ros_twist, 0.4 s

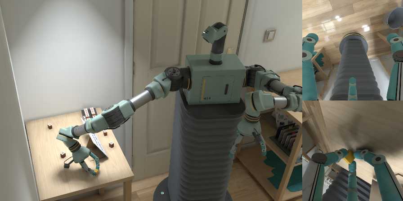R 235 -636 23, 25 53 -81, -97 9 -24, 18, tips 0 -21 147, 10 6 147, -16 9 147. L 486 20 358, 0 0 -100, 50 -87 0, 142, tips 0 82 147, 71 -41 147, -71 -41 147. Base. Camera 1576 -553 1361, -82 12 -56, 12 99 4

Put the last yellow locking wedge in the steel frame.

right_twist: {linear: {x: 0.001, y: 0.000, z: -0.004}, angular: {x: -0.01, y: 0.01, z: 0.00}}
right_gripper: {position: 0.003}
right_thumb: {thumb_x: 0.000, thumb_y: 0.000, thumb_z: 0.000}
right_index: {index_x: 0.000, index_y: 0.000, index_z: 0.000}
right_middle: {middle_x: 0.000, middle_y: 0.000, middle_z: 0.000}
left_twist: {linear: {x: 0.000, y: 0.000, z: 0.000}, angular: {x: 0.00, y: 0.00, z: 0.00}}
left_gripper: {position: 0.142}
left_thumb: {thumb_x: 0.000, thumb_y: 0.000, thumb_z: 0.000}
left_index: {index_x: 0.000, index_y: 0.000, index_z: 0.000}
left_middle: {middle_x: 0.000, middle_y: 0.000, middle_z: 0.000}
cmd_vel: {linear: {x: 0.000, y: 0.000}, angular: {z: 0.000}}
